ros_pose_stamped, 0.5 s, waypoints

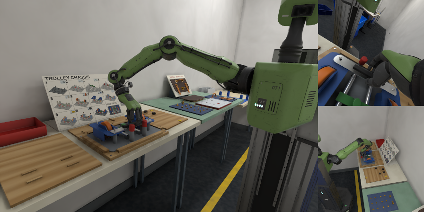R 469 -397 90, -2 -2 -100, -31 95 -1, 25, tips 15 27 125, 24 67 125, 6 66 125, -10 40 63. Base. Camera 770 317 383, -50 -82 -26, -86 51 6
pose: {position: {x: 0.4692, y: -0.3975, z: 0.0897}, orientation: {x: 0.158, y: -0.987, z: 0.007, w: 0.011}}
gripper: {position: 0.0247}
thumb: {thumb_x: 0.0145, thumb_y: 0.0269, thumb_z: 0.1246}
index: {index_x: 0.0238, index_y: 0.0673, index_z: 0.1251}
middle: {middle_x: 0.0059, middle_y: 0.0659, middle_z: 0.1252}
ring: {ring_x: -0.0101, ring_y: 0.0400, ring_z: 0.0628}
base: {forward: 0.0000, left: 0.0000, turn_left: 0.000}

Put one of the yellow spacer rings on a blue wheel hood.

pose: {position: {x: 0.4549, y: -0.4229, z: 0.1336}, orientation: {x: 0.104, y: -0.994, z: -0.035, w: 0.030}}
gripper: {position: 0.0246}
thumb: {thumb_x: 0.0147, thumb_y: 0.0264, thumb_z: 0.1246}
index: {index_x: 0.0236, index_y: 0.0667, index_z: 0.1252}
middle: {middle_x: 0.0060, middle_y: 0.0658, middle_z: 0.1253}
ring: {ring_x: -0.0101, ring_y: 0.0400, ring_z: 0.0658}
base: {forward: -0.0001, left: 0.0000, turn_left: 0.000}
